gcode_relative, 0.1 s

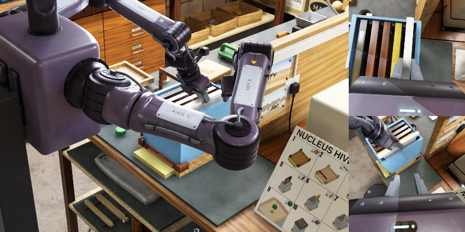R 531 -189 370, 32 56 -76, 87 -50 0, 35. L 605 8 253, 51 1 -86, 2 -100 0, 18. Base. Camera -483 -1093 1148, 56 64 -53, 76 -65 2

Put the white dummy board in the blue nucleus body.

T2 G91 G1 X0.4 Y0.9 Z0.0 A0.0 B0.0 C0.0 S0.2
